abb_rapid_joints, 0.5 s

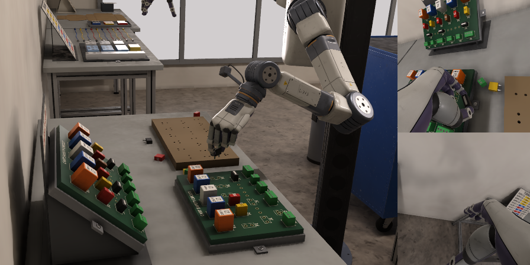R joints 114 27 -97 92 -103 78 -112, 614 -64 327, 0 0 -100, 100 0 0, 96, tips 15 -12 123, 21 106 124, 4 106 125, -13 107 122, -28 104 102. L joints -33 34 61 115 39 -79 34, 279 648 80, 15 -8 -98, -50 -86 0, 10, tips 15 -30 124, 15 -66 125, 6 -44 65, -9 -41 58, -21 -41 52. Torso joints 727. Base. Camera 149 1815 554, 14 -93 -35, -99 -17 4
T_ROB_R: MoveAbsJ [113.9,26.7,-97.1,92.3,-102.5,77.7,-112.2], vmax, fine, tool0;
T_ROB_R: g_MoveTo 96.0;
T_ROB_R: Set_thumb [14.9,-12.0,123.1];
T_ROB_R: Set_index [21.1,105.6,124.2];
T_ROB_R: Set_middle [3.9,106.3,125.3];
T_ROB_R: Set_ring [-12.5,106.7,121.6];
T_ROB_R: Set_little [-28.1,104.4,102.2];
T_ROB_L: MoveAbsJ [-32.8,34.4,61.4,114.8,39.5,-79.0,33.8], vmax, fine, tool0;
T_ROB_L: g_MoveTo 9.7;
T_ROB_L: Set_thumb [15.3,-29.8,124.0];
T_ROB_L: Set_index [14.9,-65.6,124.9];
T_ROB_L: Set_middle [6.4,-43.5,64.7];
T_ROB_L: Set_ring [-9.4,-40.8,57.5];
T_ROB_L: Set_little [-21.3,-40.8,52.4];
Set_torso [727.3];
Set_base [0.0,0.0,0.0];

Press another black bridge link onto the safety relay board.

T_ROB_R: MoveAbsJ [113.9,26.7,-97.0,92.3,-102.4,77.8,-112.3], vmax, fine, tool0;
T_ROB_L: MoveAbsJ [-28.2,39.2,66.1,100.9,21.1,-87.8,56.3], vmax, fine, tool0;
T_ROB_L: g_MoveTo 0.0;
T_ROB_L: Set_thumb [16.3,-43.0,120.2];
T_ROB_L: Set_index [16.7,-52.8,121.1];
T_ROB_L: Set_middle [6.4,-44.5,63.0];
T_ROB_L: Set_ring [-10.1,-42.4,55.8];
T_ROB_L: Set_little [-21.2,-41.3,51.4];
Set_base [-0.1,0.1,0.0];
